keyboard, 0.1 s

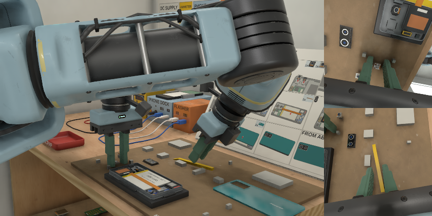R 82 287 832, -42 84 36, 66 1 75, 20. L -103 302 842, 0 100 -1, -80 -1 -60, 22. Base. Camera 1122, 0 21 98, 100 0 0

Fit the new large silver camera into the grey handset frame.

R> d8 r8 s14 k2 e1 l2 z37 L> r11 w2 e1 z5
